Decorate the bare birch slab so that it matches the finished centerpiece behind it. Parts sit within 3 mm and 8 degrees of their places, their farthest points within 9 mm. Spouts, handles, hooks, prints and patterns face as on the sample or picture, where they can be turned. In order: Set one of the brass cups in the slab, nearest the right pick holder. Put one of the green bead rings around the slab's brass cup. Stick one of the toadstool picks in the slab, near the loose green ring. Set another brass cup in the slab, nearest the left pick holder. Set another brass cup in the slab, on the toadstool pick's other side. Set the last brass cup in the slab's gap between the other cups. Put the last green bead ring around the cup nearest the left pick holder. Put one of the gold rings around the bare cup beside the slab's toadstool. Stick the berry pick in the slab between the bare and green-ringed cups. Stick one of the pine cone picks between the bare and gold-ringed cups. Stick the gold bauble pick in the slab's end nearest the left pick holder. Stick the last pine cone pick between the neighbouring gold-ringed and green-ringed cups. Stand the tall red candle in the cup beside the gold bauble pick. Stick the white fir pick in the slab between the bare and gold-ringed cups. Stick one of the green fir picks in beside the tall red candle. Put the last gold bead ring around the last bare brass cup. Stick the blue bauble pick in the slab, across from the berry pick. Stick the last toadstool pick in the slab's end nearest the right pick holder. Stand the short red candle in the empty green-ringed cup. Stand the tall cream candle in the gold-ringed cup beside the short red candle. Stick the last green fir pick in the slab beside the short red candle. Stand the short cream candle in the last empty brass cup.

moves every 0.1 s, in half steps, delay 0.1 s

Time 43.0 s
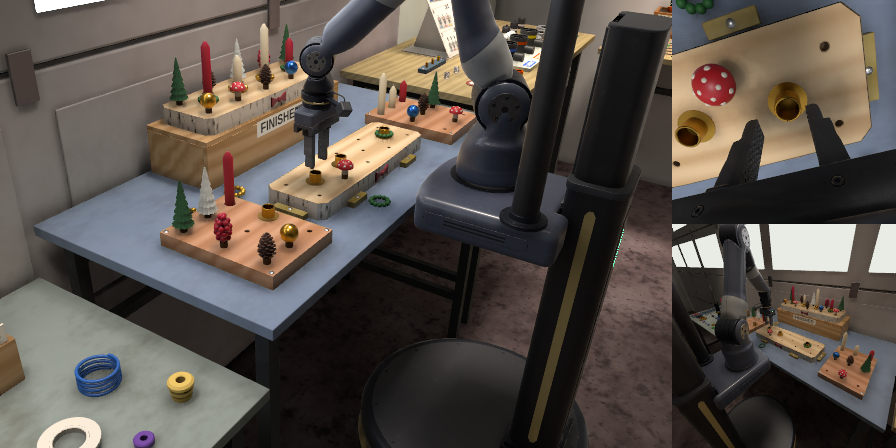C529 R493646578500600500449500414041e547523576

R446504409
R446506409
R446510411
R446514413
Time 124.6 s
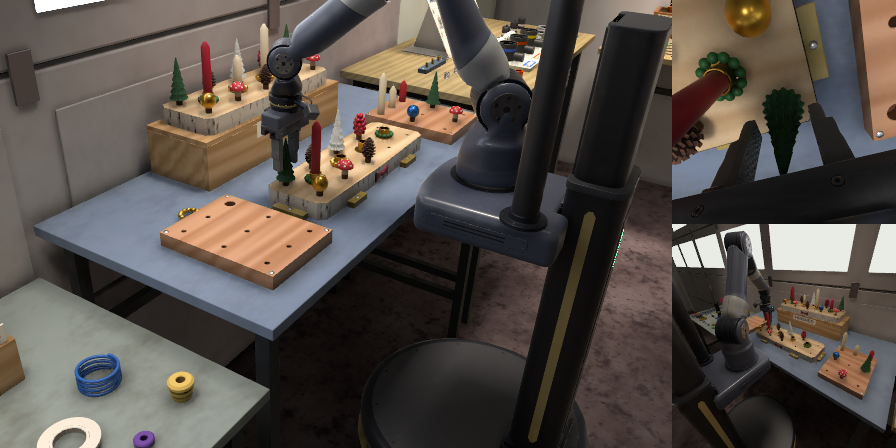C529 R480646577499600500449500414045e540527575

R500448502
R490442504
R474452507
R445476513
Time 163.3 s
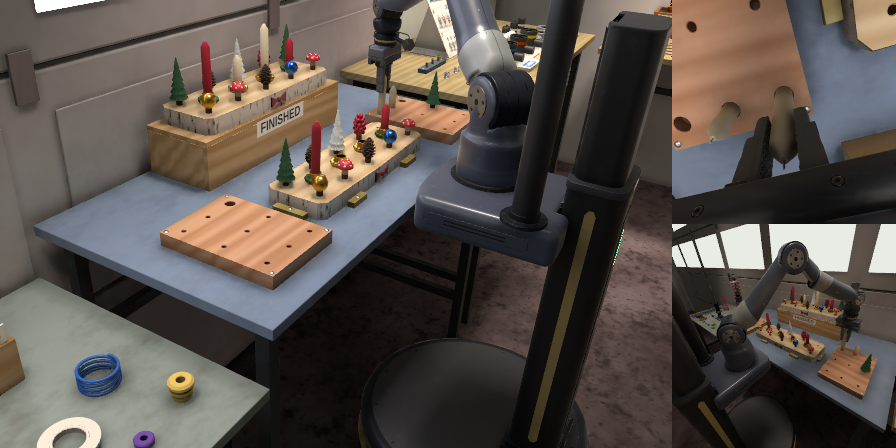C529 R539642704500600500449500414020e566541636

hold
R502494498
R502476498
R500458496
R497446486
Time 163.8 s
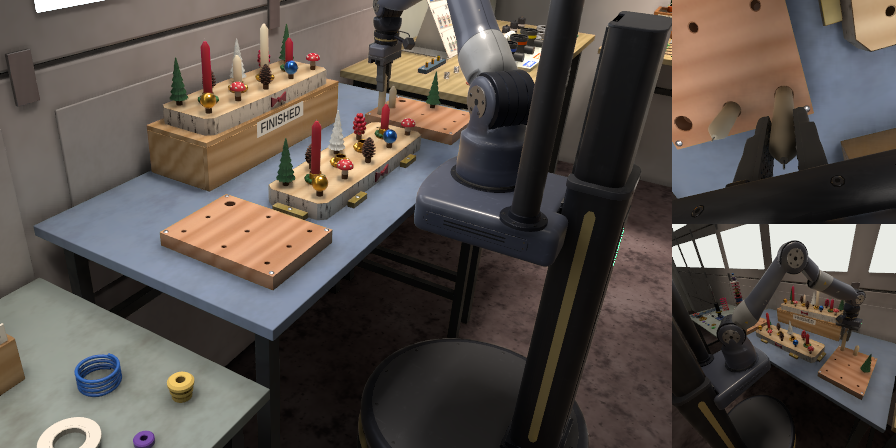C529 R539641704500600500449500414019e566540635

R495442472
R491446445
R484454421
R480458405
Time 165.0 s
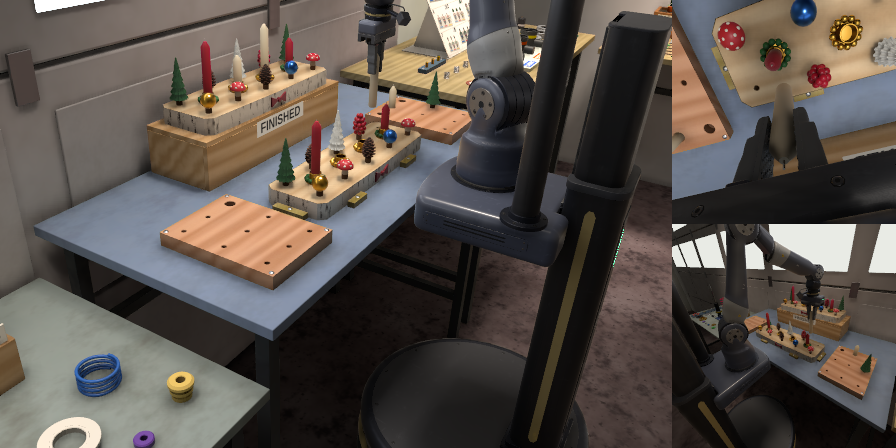C529 R529615654500600501449501414019e574516595

R481502403
R484526419
R487548439
R492558466
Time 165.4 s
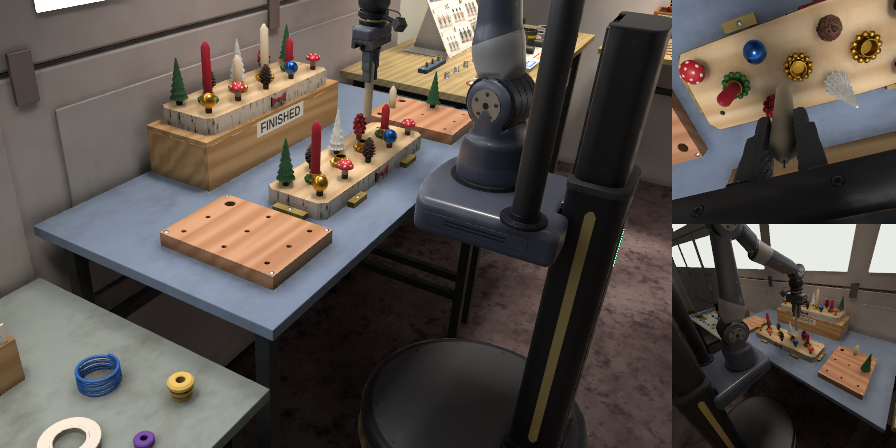C529 R525617632500600501449501414019e577514585

R497552486
R500530496
hold
hold
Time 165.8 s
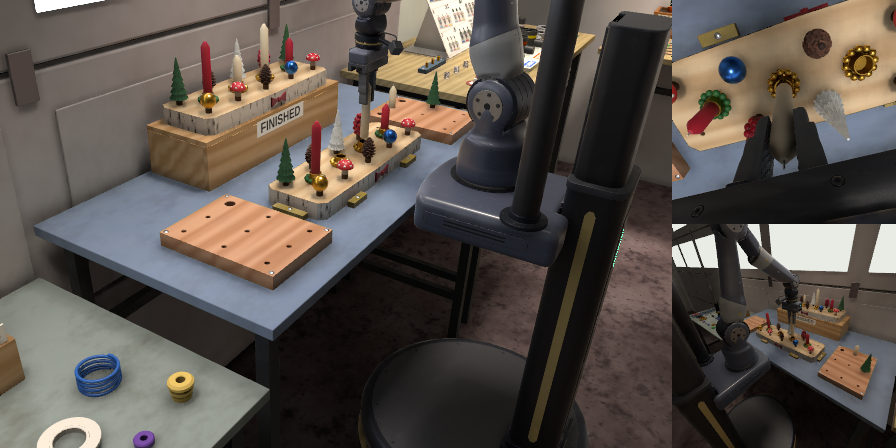C529 R524626629500600500449500414019e574514587

hold
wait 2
R500500502
R500500504
hold
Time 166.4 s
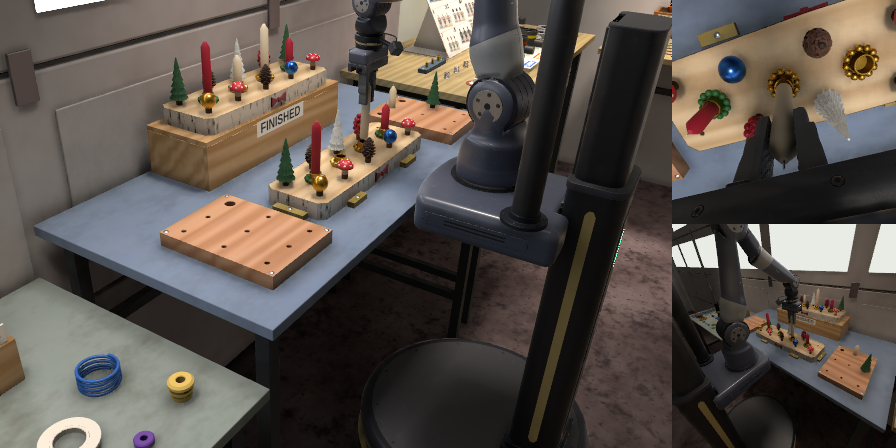C529 R524626629500600500449500414019e574515587

hold
hold
R502508498
R502518498
R502524500
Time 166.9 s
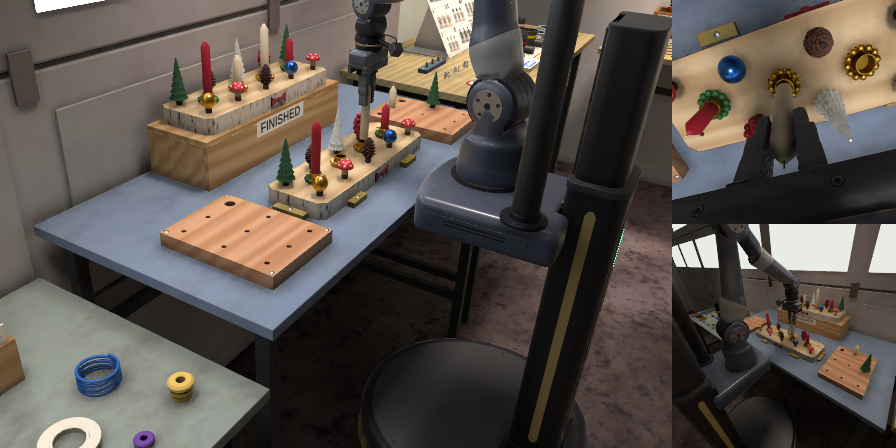C529 R524628629500600500449500414019e574515588

R500524500
R500522500
R502522500
R502522500
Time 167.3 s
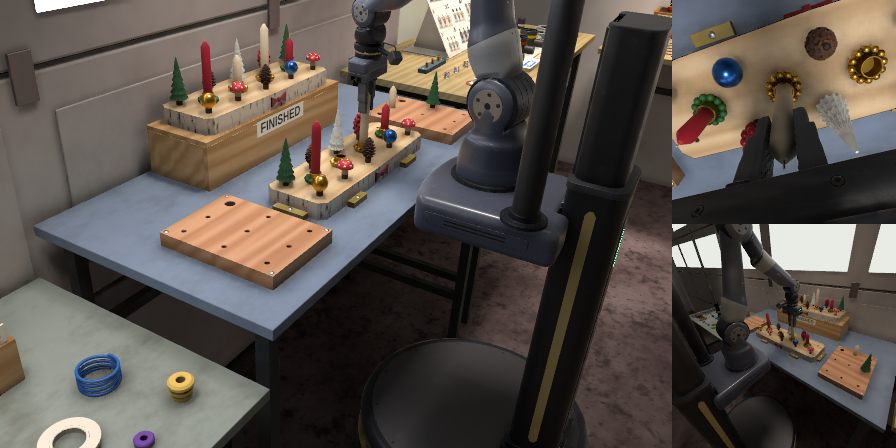C529 R524632630500600500449500414019e571515590

R502518500
R502514500
R502514500
R502516500
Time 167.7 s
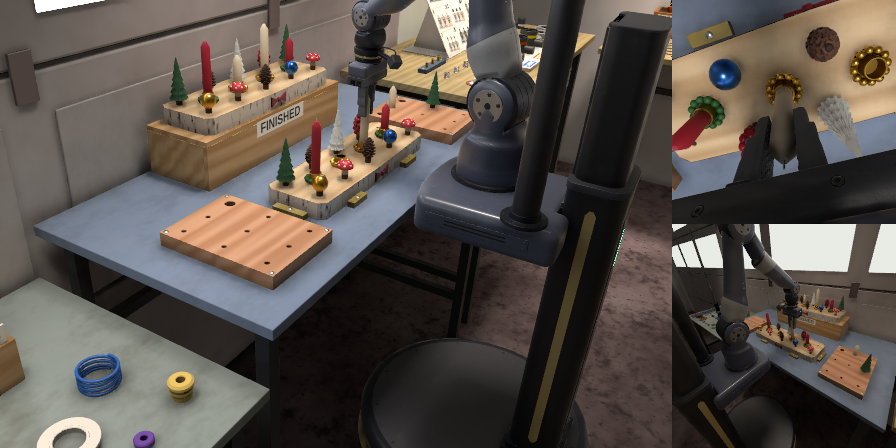C529 R524634630500600500449500414019e570516591

hold
R502516500500500500500
hold
R502514498
R502508498
R502502500
R502496500
R502492500
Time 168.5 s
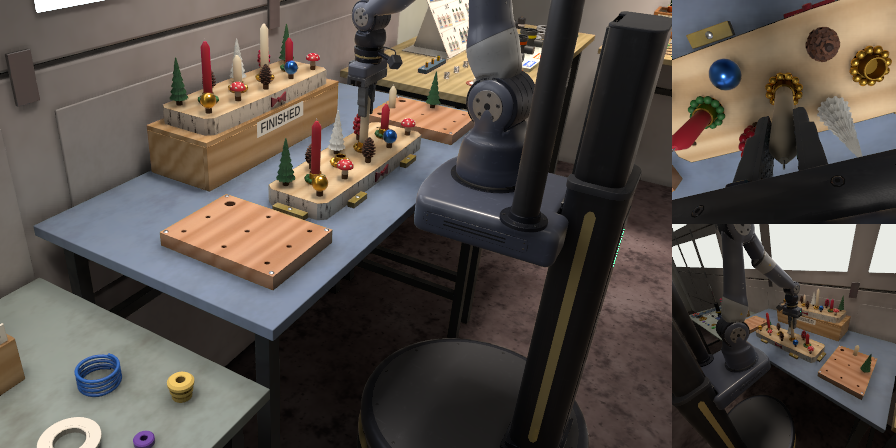C529 R524634630500600500449500414019e570516591

hold
R500496500
hold
hold
R500502500
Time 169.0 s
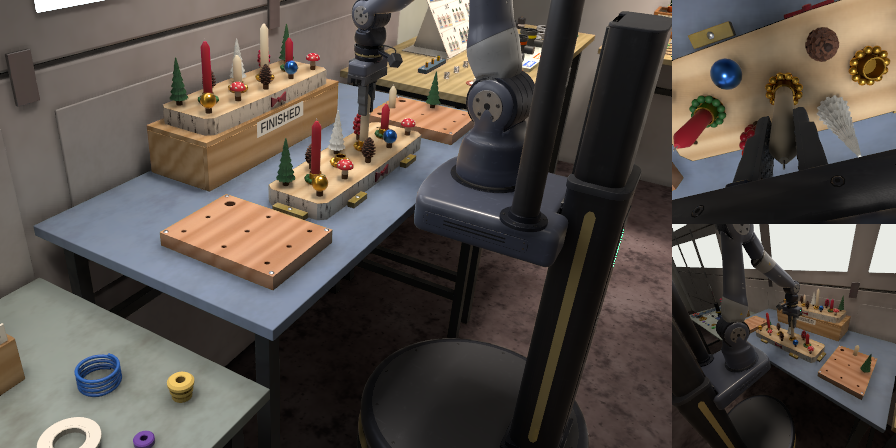C529 R524633630500600500449500414019e570516590

R500506500500500500515
R502506500
hold
hold
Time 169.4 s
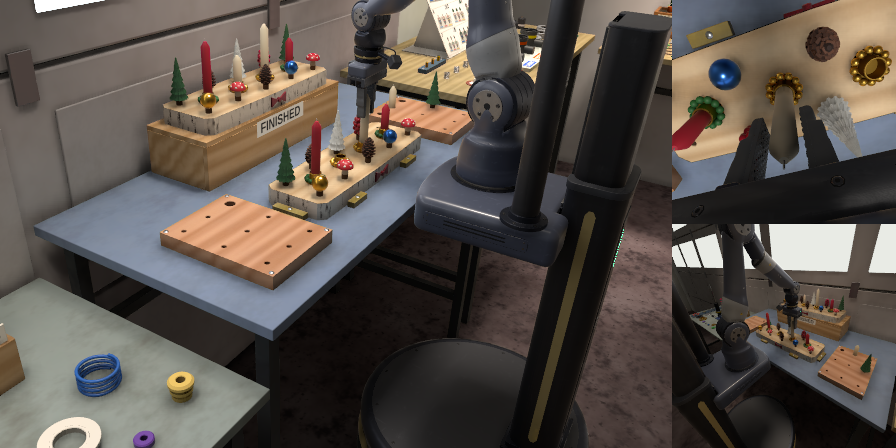C529 R524634630500600500449500414034e570516591

R500494500
R500472500
R502446500
R506428506
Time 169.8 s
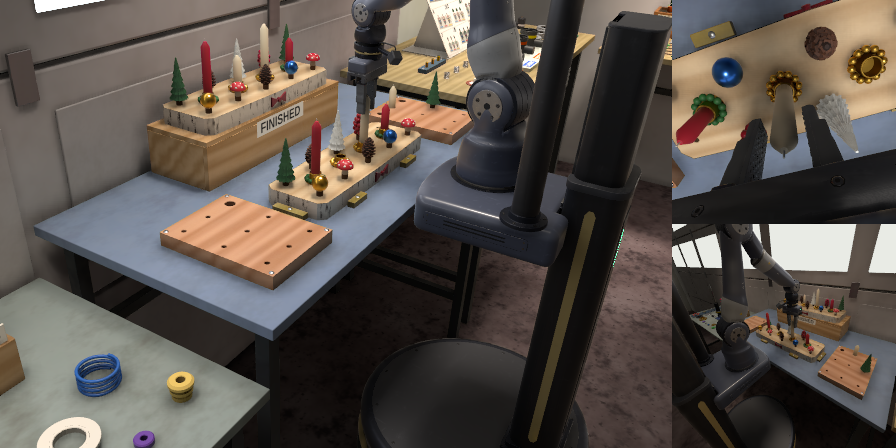C529 R524630630500600500449500414034e571516590

R513424519
R528442543
R543464568
R554484587
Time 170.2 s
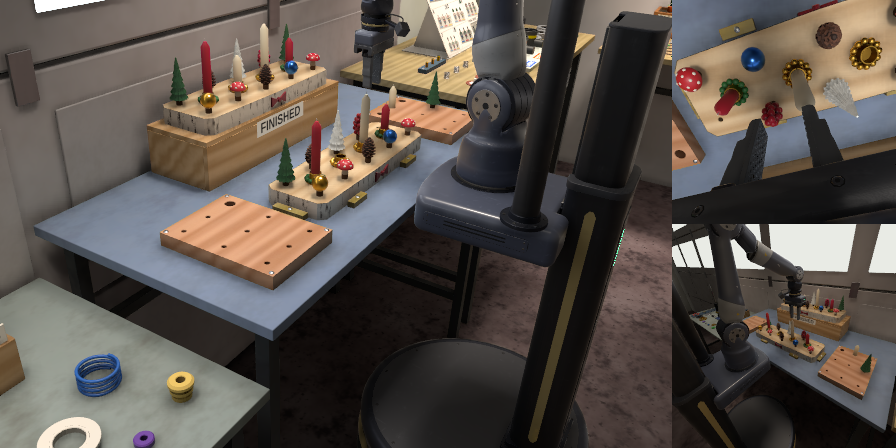C529 R530615638500600500449500414034e579514586

R558496595500500500510
R559506597
R559512597
R560516595
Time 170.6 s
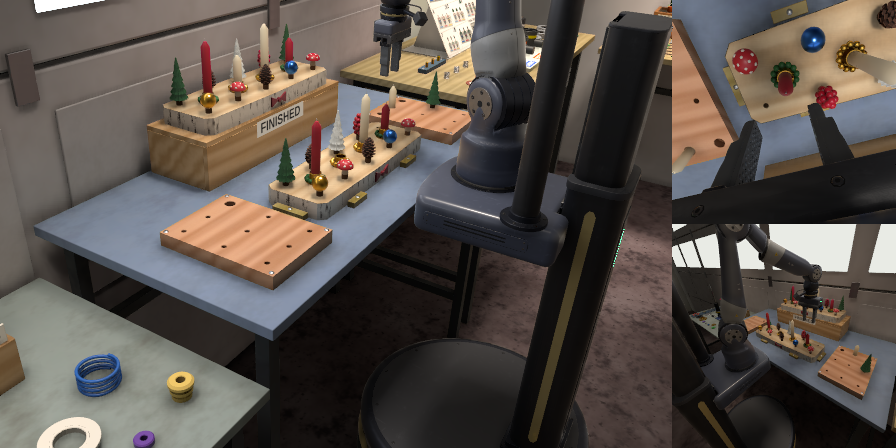C529 R540616657499600499449499414044e578515593

R559518597
R558520595
R558522595
R558520595
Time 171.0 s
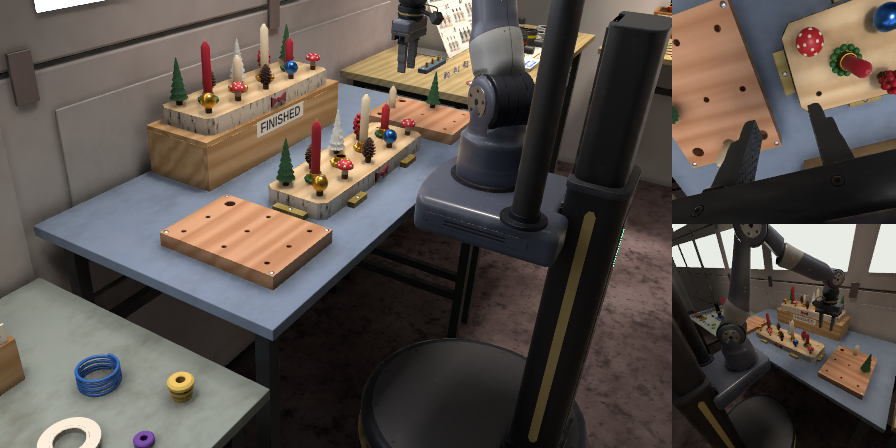C529 R553619677499600499449499414044e578519606

R560520595
R560522595
R558522595
R558520595
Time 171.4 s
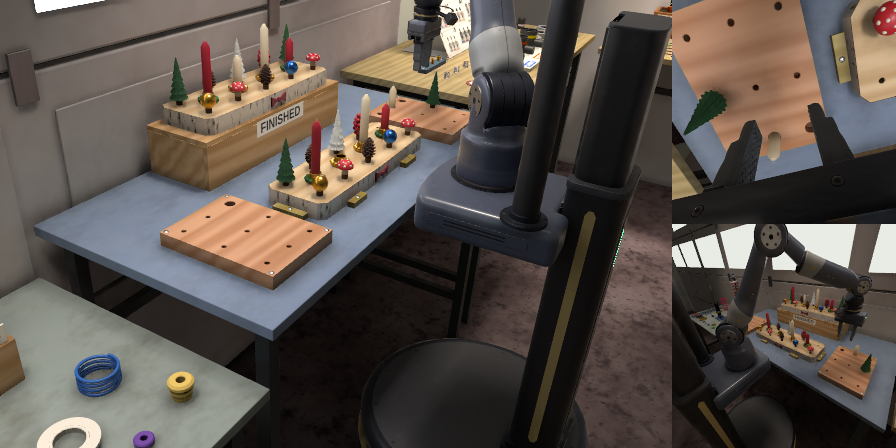C529 R567624701499600499449499414044e581529626

R556522591
R550536580
R539552564
R524572539
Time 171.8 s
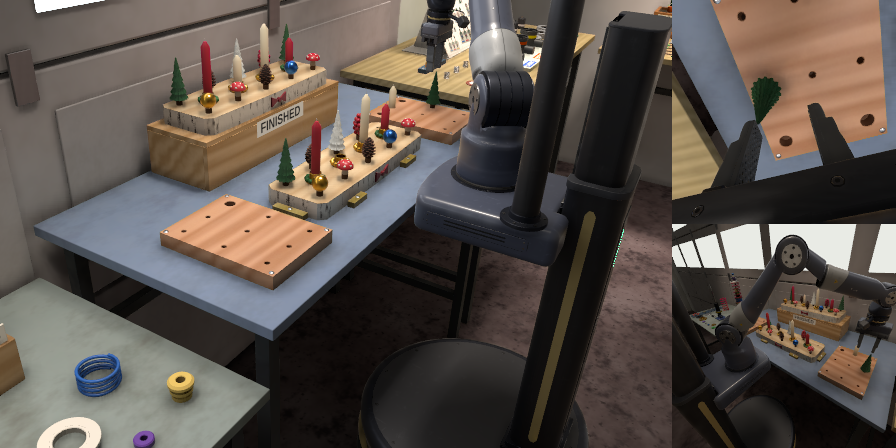C529 R577632719500600499449499414044e584542641

R511584517
R504570502
R500546498
R498520498
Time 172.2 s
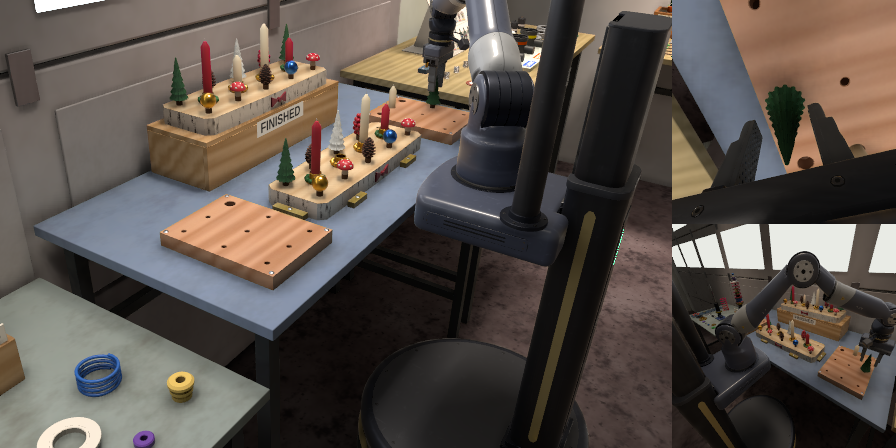C529 R579647721500600500449500414044e585549647

R498506498
hold
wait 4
R500498496
hold
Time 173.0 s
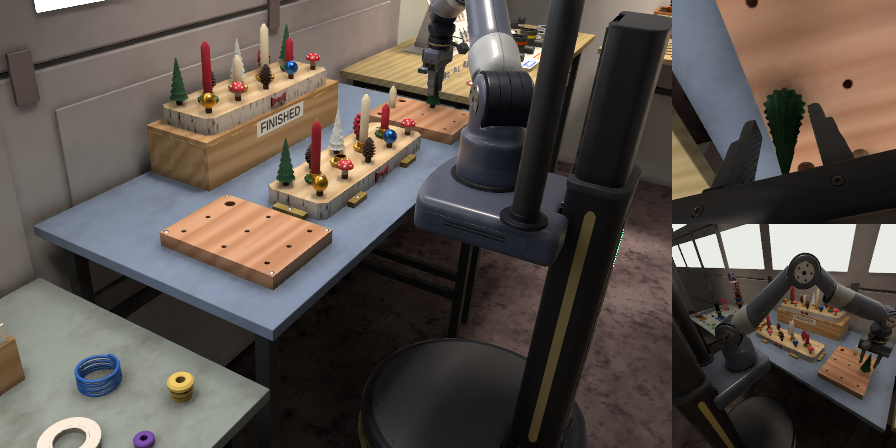C529 R579648721500600500449500414044e584549647

hold
hold
R500498498500500500496
hold
R500498498500500500496
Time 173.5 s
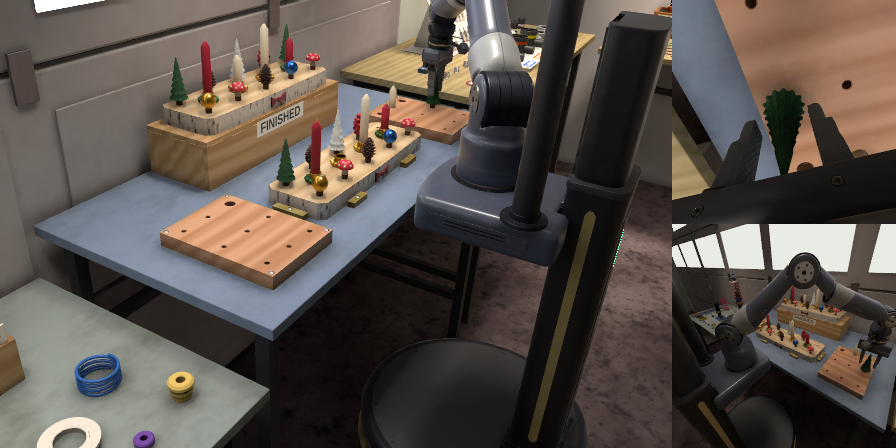C529 R579648721500600500449500414040e584549647

hold
R500498498500500500496
hold
R500500498500500500496
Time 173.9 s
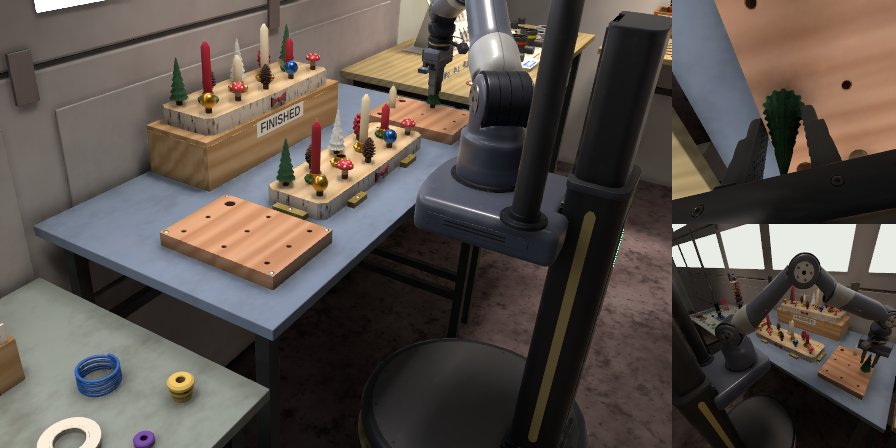C529 R579648721500600500449500414032e584549647

hold
R500500498500500500496
hold
R500488498
R500466498
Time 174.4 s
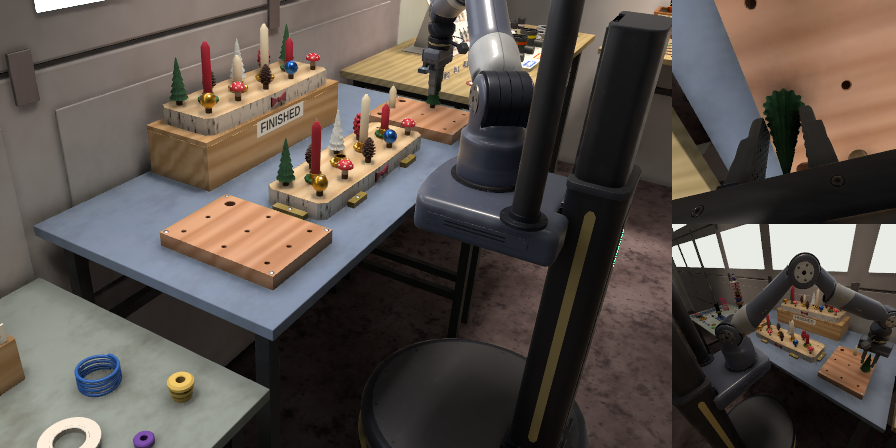C529 R579648721500600500449499414030e584549647

R492448492
R481446479
R464454458
R447466435
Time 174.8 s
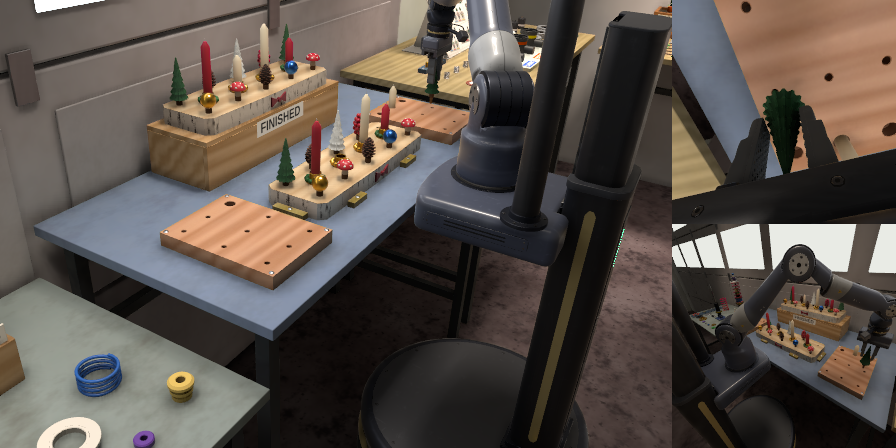C529 R575637716500600500449500414030e583542641

R432476419
R426482412
R426488414
R428492414
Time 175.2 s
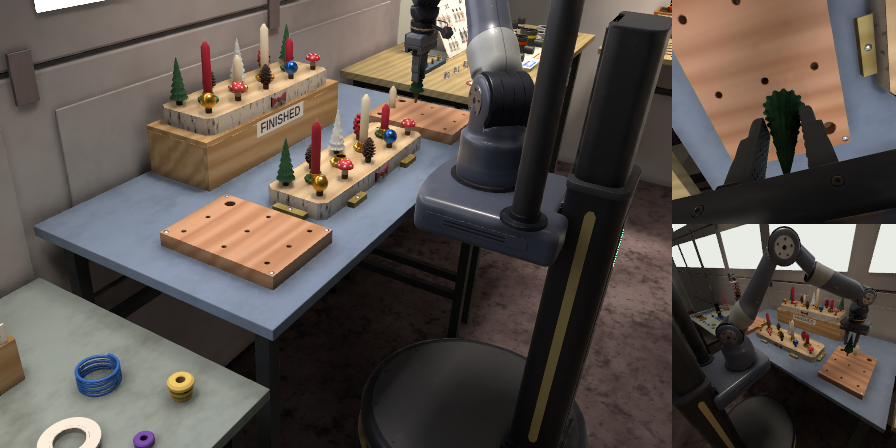C529 R559633698500600500449500414030e577531628

R428494414
R428498414
R430504417
R432510419
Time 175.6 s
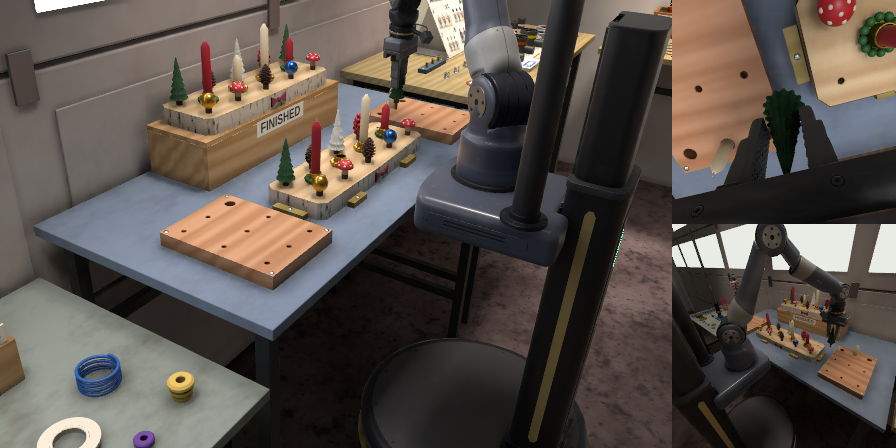C529 R544633680500600500449500414030e571525617

R445518435
R464526458
R481524479
R494512492
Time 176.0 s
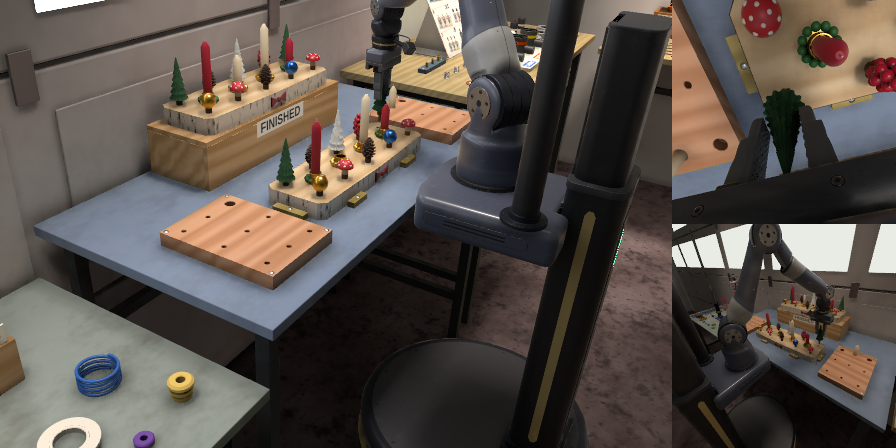C529 R536637670500600500449500414030e568524614

hold
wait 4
R502500500
hold
hold
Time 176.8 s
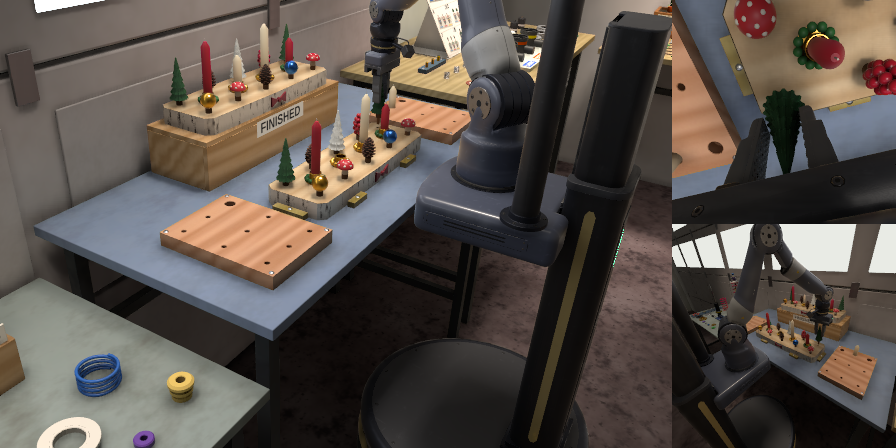C529 R535638670500600500449500414030e567525614

hold
R500508500
R500518500
R502524500
R502524500
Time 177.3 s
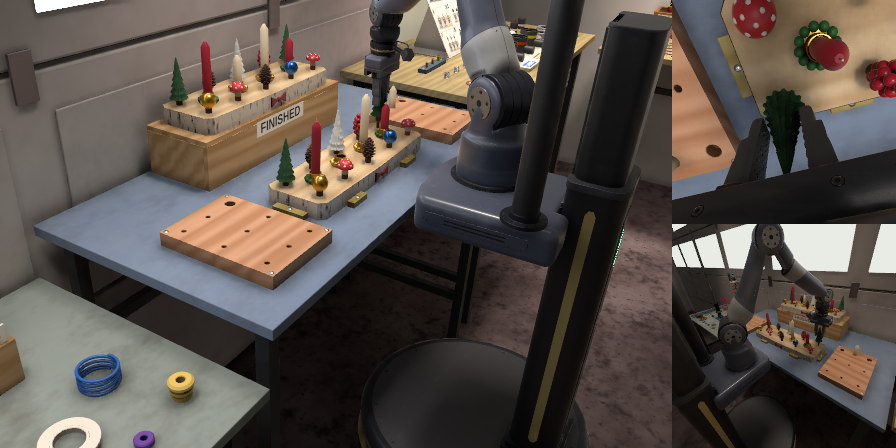C529 R535642670500600499449499414030e566526616

R500522500
R500518500
R500510500
hold
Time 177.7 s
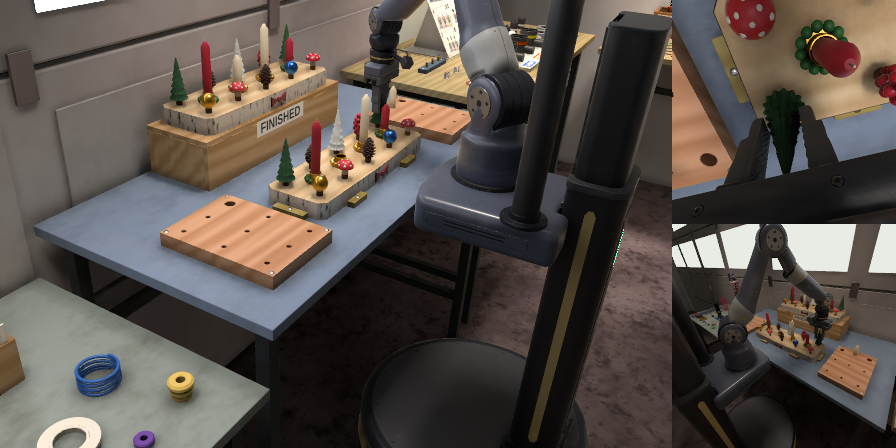C529 R535645670500600499449499414030e565528618

hold
R502500500502500500515
hold
hold
hold
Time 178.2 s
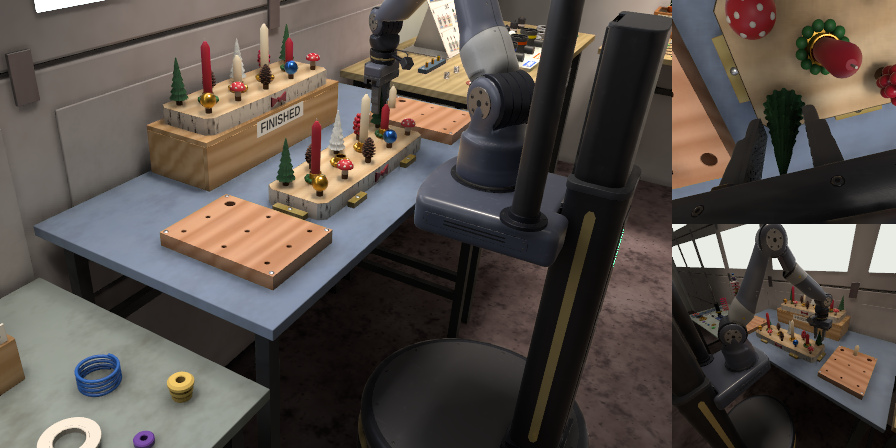C529 R535646670500600500449500414044e565527618

hold
hold
R500486498
R500462498
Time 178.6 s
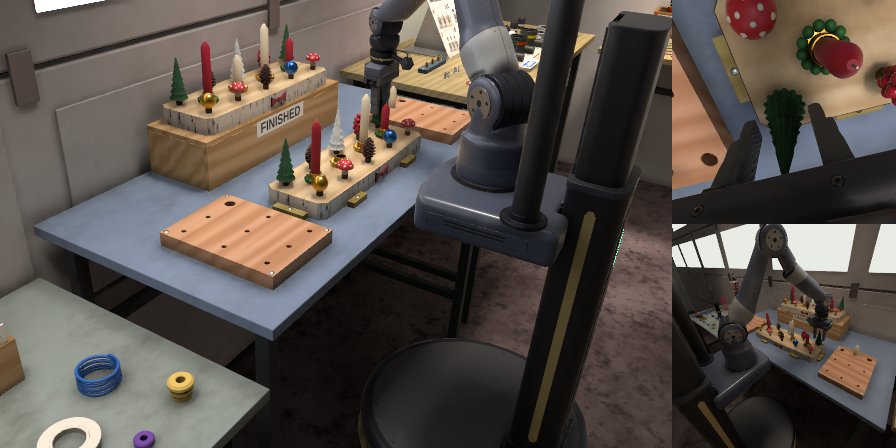C529 R535646670500600500449500414045e565527618

R502436502
R504416508
R507422520
R512444541
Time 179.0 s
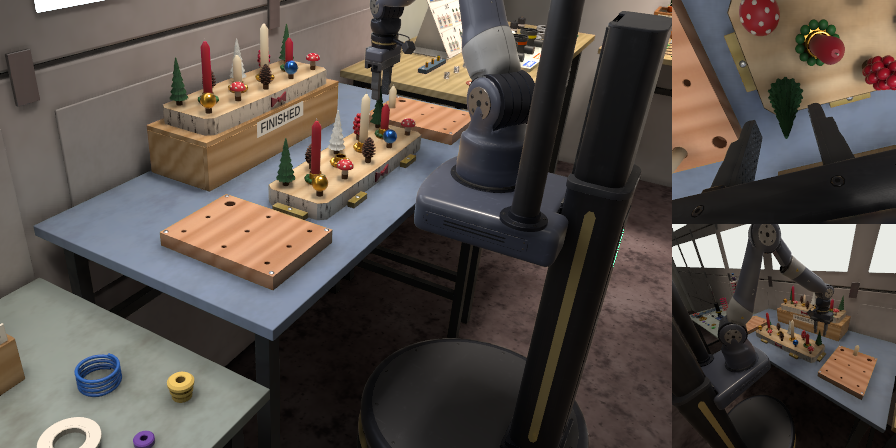C529 R536631671500600501449500414045e570523611

R517478563498500500496
R522506581
R526524593500500500496
R528530595
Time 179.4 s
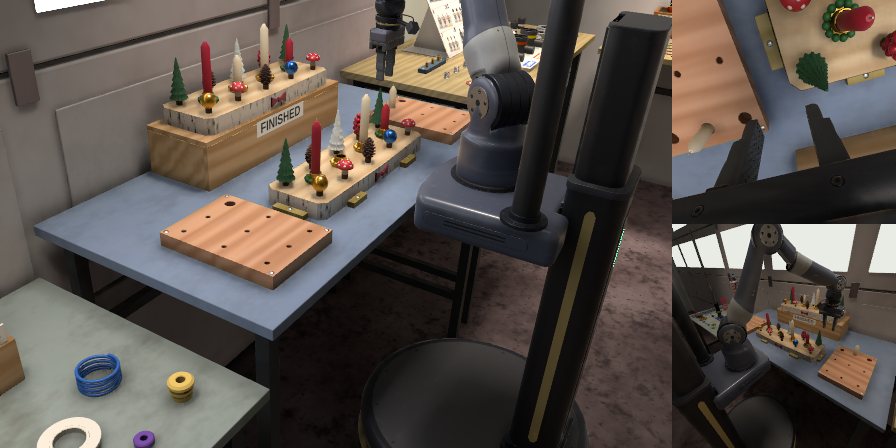C529 R539627683500600500449499414041e570526618

R528532595
R528536595
R526540589
R524544581
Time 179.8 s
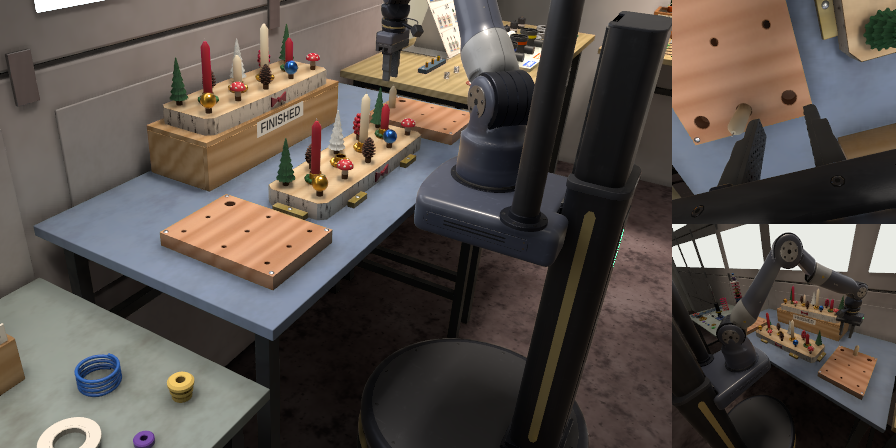C529 R545635707500600499449499414037e569541637

R519552563502500500497
R512560537502500500497
R503556514
R502544502
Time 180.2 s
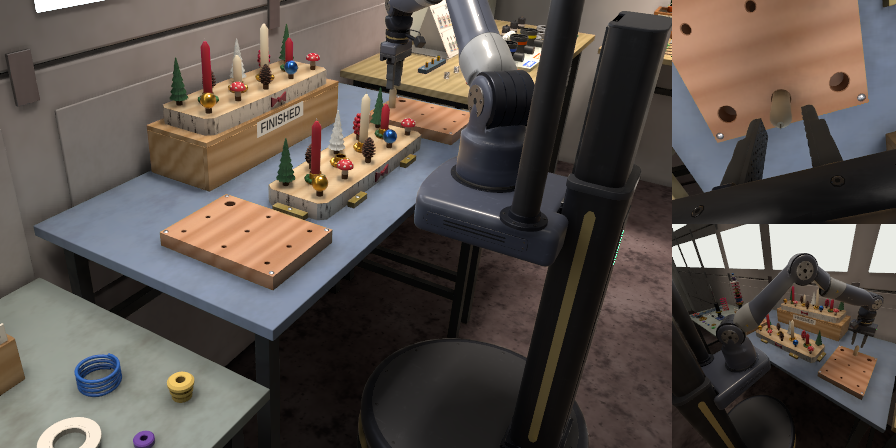C529 R548646718500600500449499414034e569551645

R502528498
R500510498
R500502498
hold
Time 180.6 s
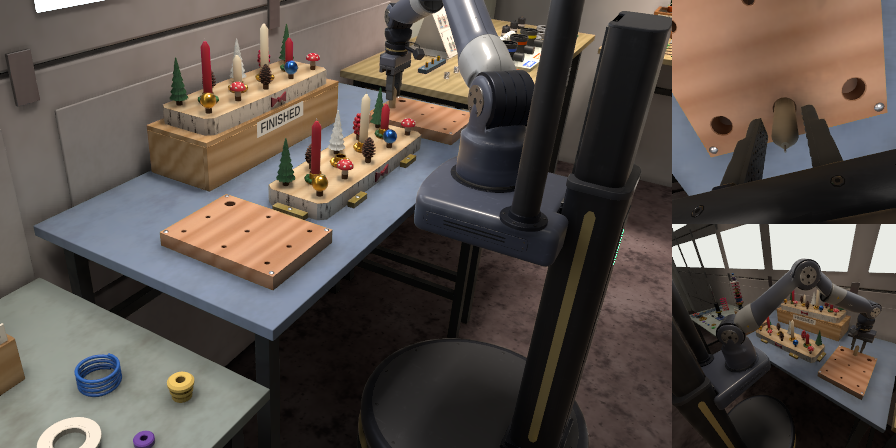C529 R548652719500600500449500414034e569554647

hold
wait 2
R500496498
hold
hold
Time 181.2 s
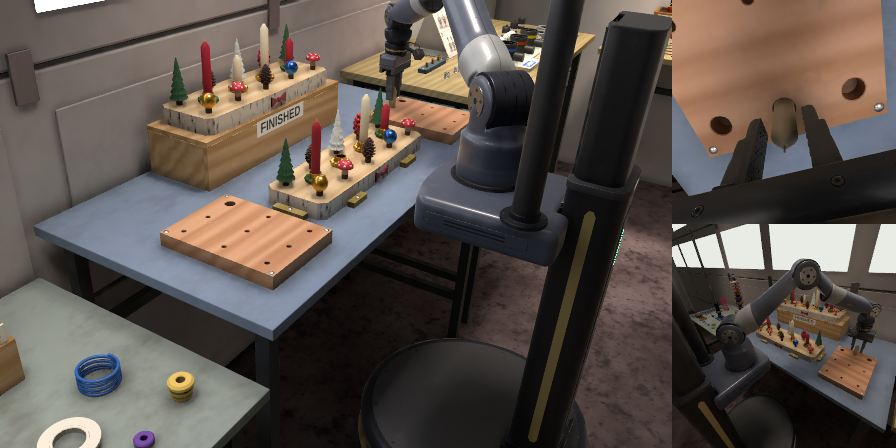C529 R548652719500600500449500414034e569554647

hold
R500498498500500500466
hold
hold
hold
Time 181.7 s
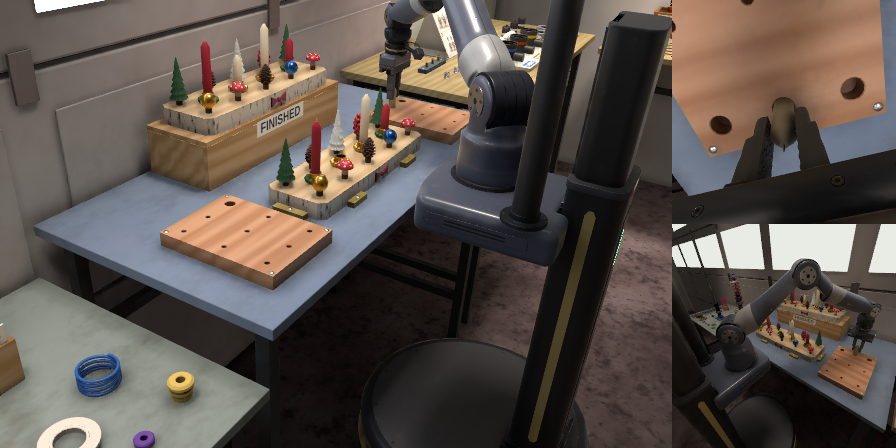C529 R548652719500600500449500414020e569554647

hold
hold
R500488498
R500468498
R498446492
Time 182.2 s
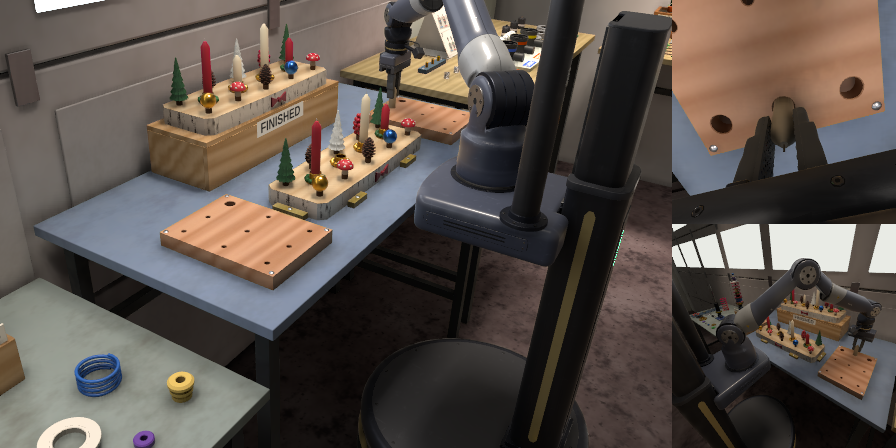C529 R548651719500600500449500414019e569553647

R493436482
R480434461
R467440436
R458446420
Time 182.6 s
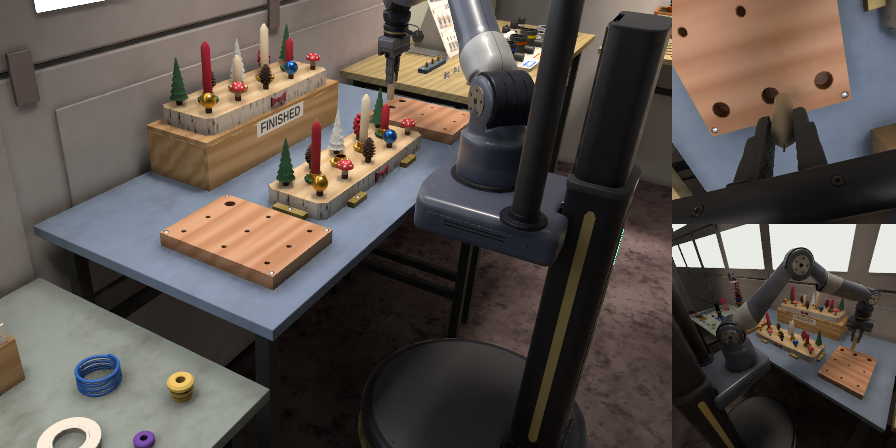C529 R545638713499600500449500414019e569546641

R456454412
R456460410
R454462406
R456464406
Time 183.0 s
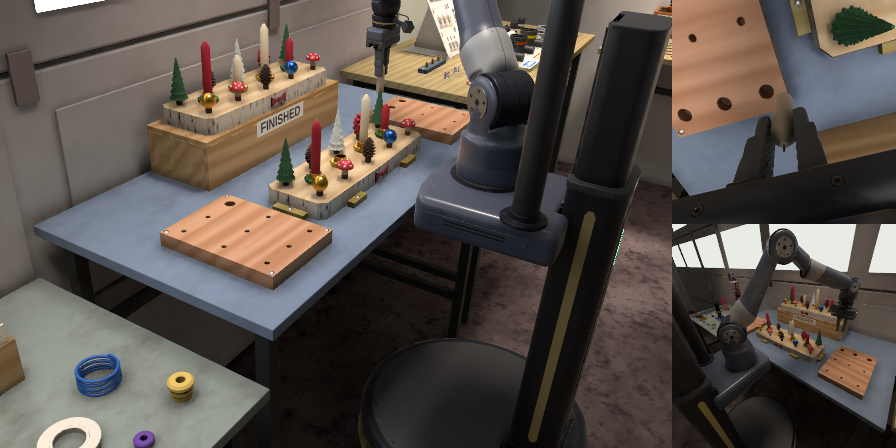C529 R535628694500600501449500414019e567533627

R457468404
R459470404
R461470402
R465470400
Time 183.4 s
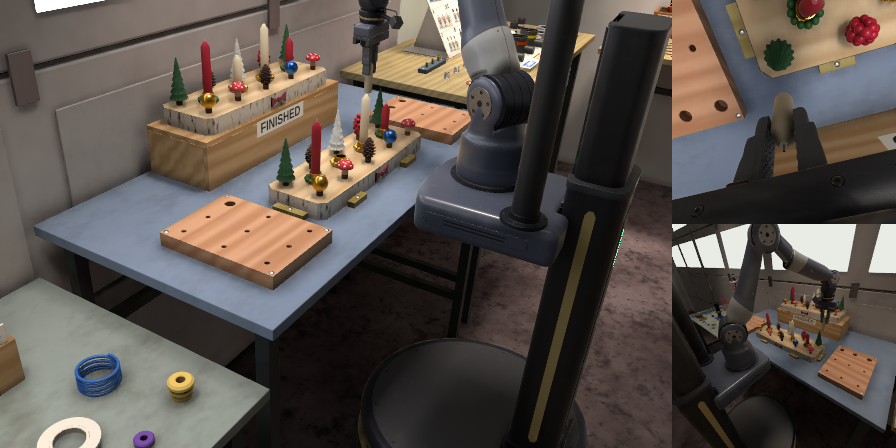C529 R525621670500600501449500414019e567522608

R467470400
R469472398
R471474398
R473476399
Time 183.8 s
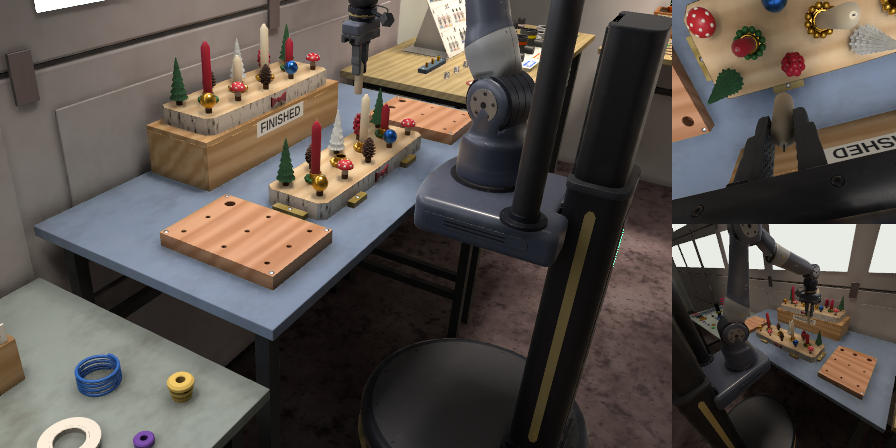C529 R519615651500600501449500414019e569518598

R475480397498500500500
R477490395
R479502395
R481518397
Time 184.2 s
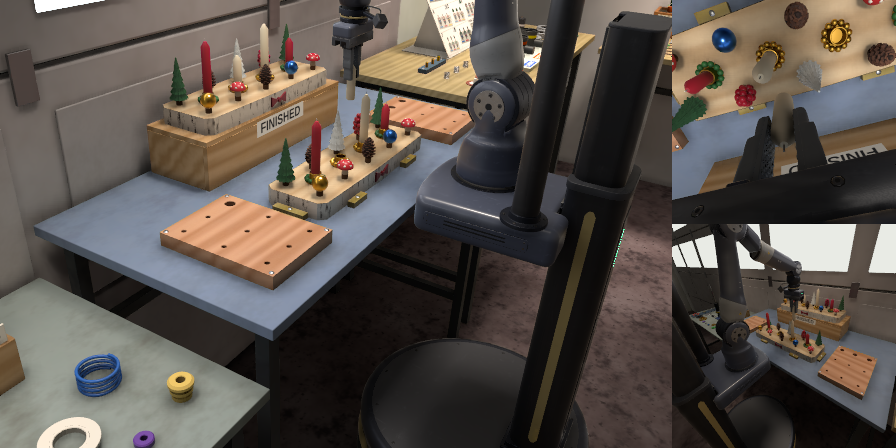C529 R514613628500600500449500414019e574514586

R483538403
R484562419
R489584441
R494584466
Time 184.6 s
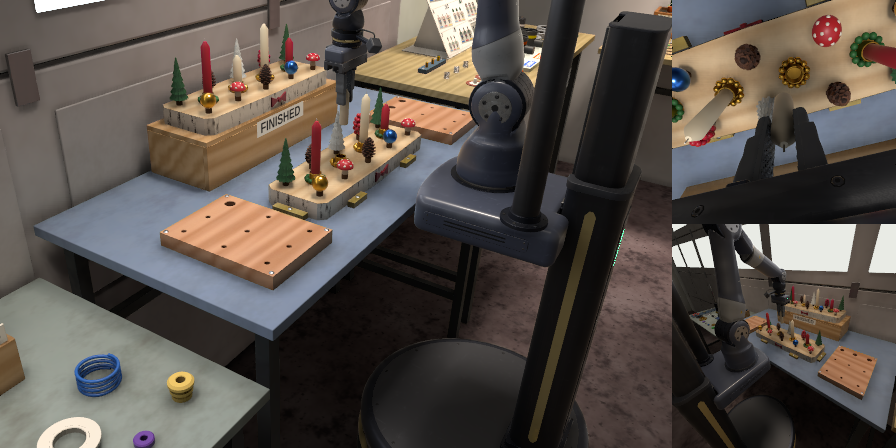C529 R511623609500600500449500414019e574514581

R499572484
R500546494
R502520500
hold
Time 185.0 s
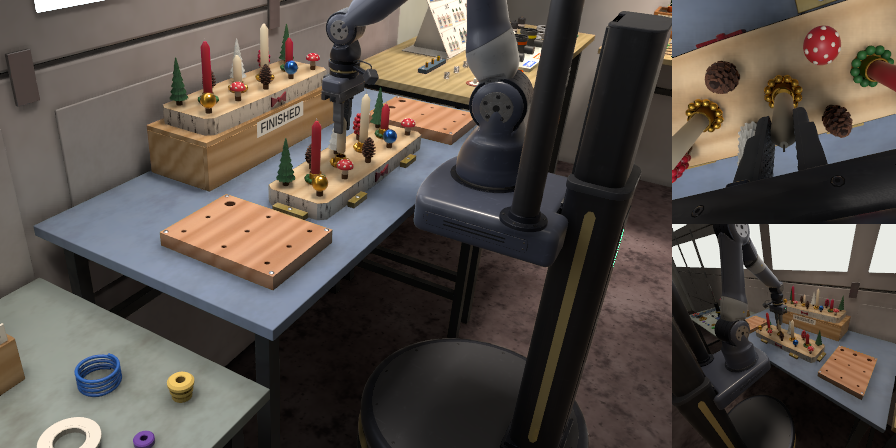C529 R510636606500600500449500414019e564517584

hold
R500498500
R500502500
R500512502
R500520502
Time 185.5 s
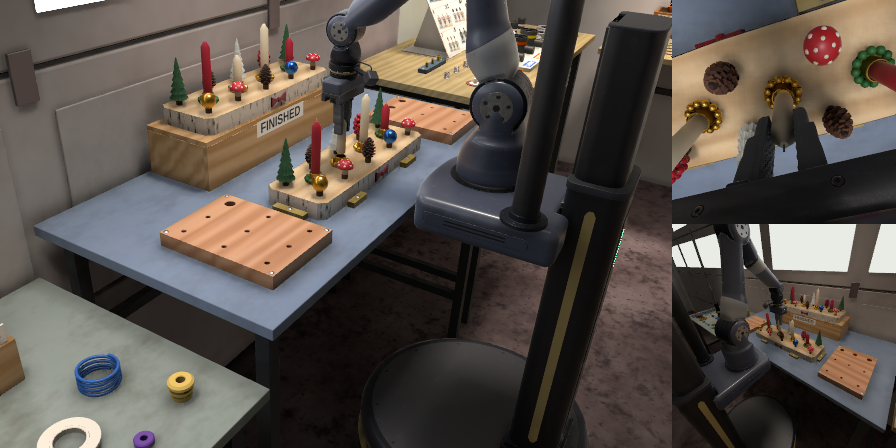C529 R510637606500600500449500414019e564517584

R500524502
R500524500
R502522500
R502522500
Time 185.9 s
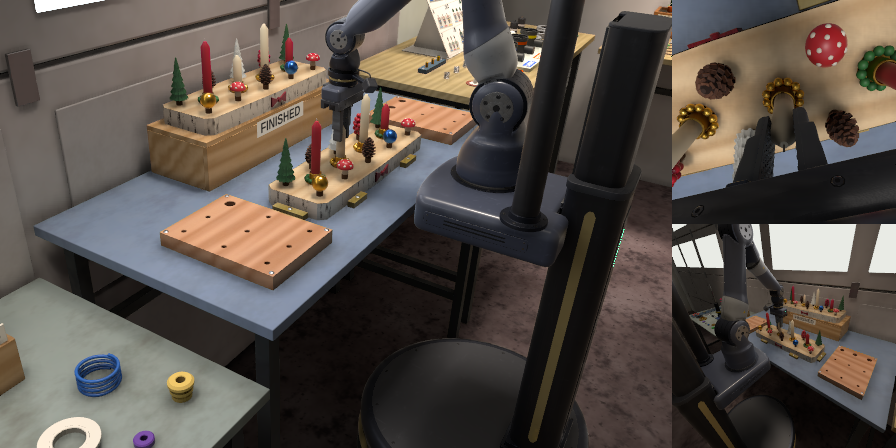C529 R510642606500600500449500414019e559518586

R502520500
R502518500
R502514500
R502516500
